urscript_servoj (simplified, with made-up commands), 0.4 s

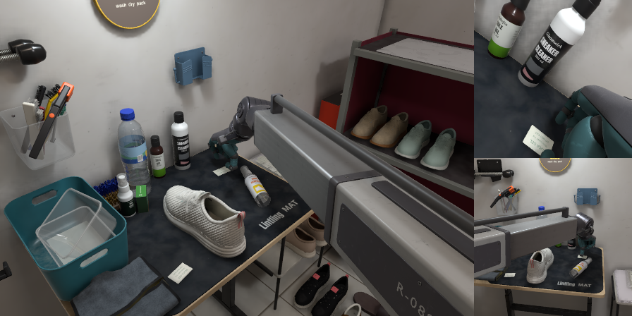R joints -16 82 298 17 -48 -30, 868 298 727, 1 0 -100, 79 62 0, 19, tips 16 21 105, 17 74 105, 6 36 87, -9 31 78, -18 33 70. Torso joints 540. Camera 36 264 1283, 84 -1 -54, 0 -100 2
servoj([-0.2850, 1.4256, 0.298, 0.3038, -0.8326, -0.5155])
rq_move(203)
set_thumb([0.016, 0.021, 0.105])
set_index([0.017, 0.074, 0.105])
set_middle([0.006, 0.036, 0.087])
set_ring([-0.009, 0.031, 0.078])
set_little([-0.018, 0.033, 0.070])
set_torso([0.540])

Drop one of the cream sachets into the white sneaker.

servoj([-0.2776, 1.4136, 0.298, 0.3127, -0.8233, -0.5300])
rq_move(202)
set_thumb([0.016, 0.022, 0.105])
set_index([0.016, 0.074, 0.105])
